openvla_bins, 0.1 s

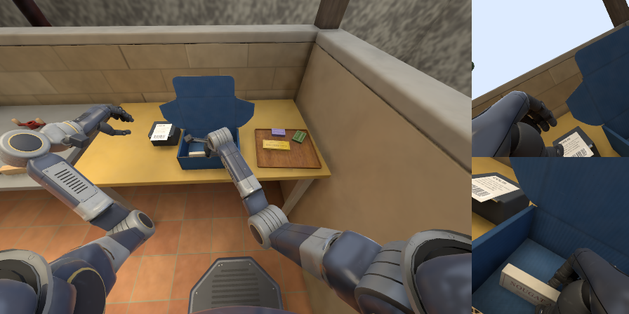R -138 -14 737, -27 64 72, -14 -77 63, 10, tips 16 21 125, 17 46 124, 6 45 63, -10 43 56, -22 42 51. L -373 -109 541, 29 10 95, -8 99 -8, 27, tips 15 -26 125, 21 -67 126, 4 -68 125, -12 -68 122, -28 -70 109. Base. Head -2 50. Camera 581, 0 -64 -77

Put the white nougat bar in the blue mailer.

128 128 128 128 128 128 0 127 121 130 127 134 131 128 128 128 128 128 128 128 128 128 128 128 128 128 128 128 71 128 128 128 128 128 128 128 128 128 128 128 128 128 128 128 128 128 128 128 128
